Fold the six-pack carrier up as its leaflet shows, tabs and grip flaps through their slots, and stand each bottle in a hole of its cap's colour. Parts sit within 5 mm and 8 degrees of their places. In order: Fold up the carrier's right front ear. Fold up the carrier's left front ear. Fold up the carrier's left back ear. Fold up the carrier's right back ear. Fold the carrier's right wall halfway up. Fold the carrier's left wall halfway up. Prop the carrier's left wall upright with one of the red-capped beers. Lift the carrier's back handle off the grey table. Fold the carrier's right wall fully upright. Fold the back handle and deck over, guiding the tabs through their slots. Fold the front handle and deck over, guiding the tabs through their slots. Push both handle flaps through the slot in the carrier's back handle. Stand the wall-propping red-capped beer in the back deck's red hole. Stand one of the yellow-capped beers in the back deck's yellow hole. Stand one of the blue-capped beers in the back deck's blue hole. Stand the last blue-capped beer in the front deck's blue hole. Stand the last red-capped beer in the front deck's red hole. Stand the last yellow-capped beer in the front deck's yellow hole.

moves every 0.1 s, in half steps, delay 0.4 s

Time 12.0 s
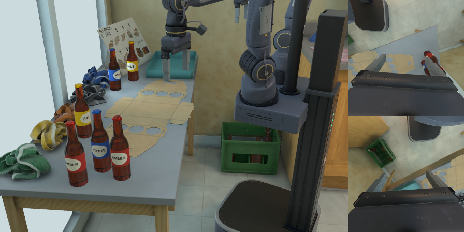C525 R586593734501600500449500414110e656529700 L502598537500600500449500414110e571526570

B522512548
B527515560
B529517567
B532519573
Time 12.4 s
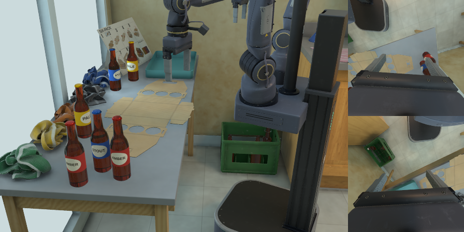C525 R583592734500600500450500413110e653529701 L503597535500600500451500413110e571526569

B531518570
B529516566
B525514557
B519511544
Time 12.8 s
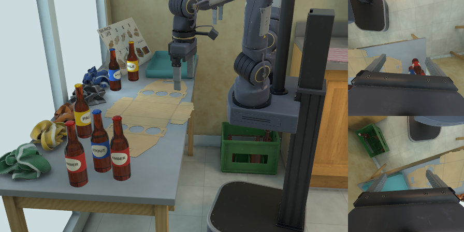C525 R549593725501600500468500405110e629529705 L509598514500600500468500405110e570526562

B512507527
B505503513
hold
hold
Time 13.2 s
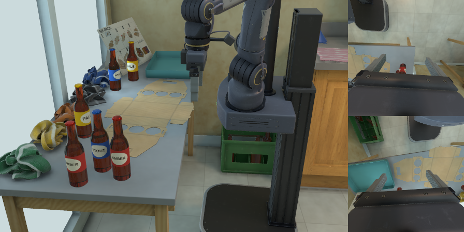C525 R519593710501600500485500401110e600529706 L517598496500600500486500401110e569526554

hold
hold
hold
hold
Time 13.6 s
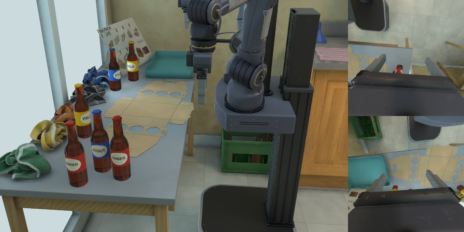C525 R515592707501600500489500401110e593529705 L520598493500600500489500401110e570526552

R500504500500500500460 L499502504500500500460
R495528494500500500460 L491516523500500500460
R489556488500502500460 L481532548500500500460
R485580483 L470546567500502500500
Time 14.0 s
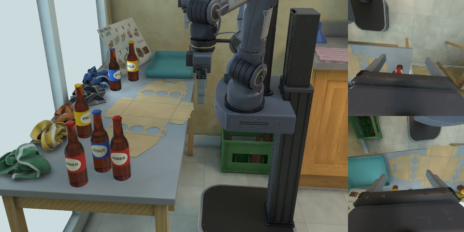C525 R515592707501600500489500401110e593529705 L520598493500600500489500401110e570526552

R482590480500502500460 L468552575500502500460
R479596478499502502460 L467556579500502500460
R479598478499502502460 L466558581501502503460
R479598478499502502460 L466558581501502503460
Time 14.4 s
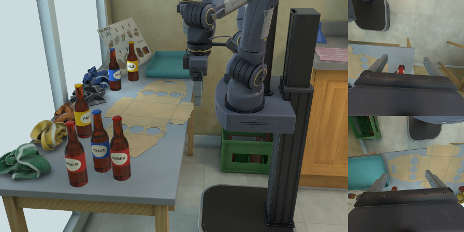C525 R514598705501600500488500401106e591529705 L518601498501600500489500401100e571526552

R479594478500502500460 L466556581500500500460
R480598476502502501460 L466558581500500500472
R480598476501502503460 L466558581
R482594477499502502470 L467556579502502501500
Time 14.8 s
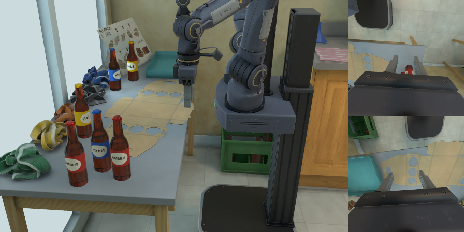C525 R509619701501600500487500401070e580528705 L511613514500600500488500401043e572526553

R480598479 L467556582
R479598478 L466556581
R482596477501502503500 L466558581500502500500
R484592481 L466558581
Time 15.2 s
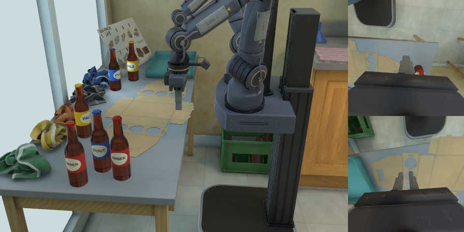C525 R504642695500600500485500401008e563529705 L503627533500600500487500401000e568527549

R489582488 L467556579
R493568493 L467556582502502501500
R498550496500502500500 L467558582
R501526498 L467556579
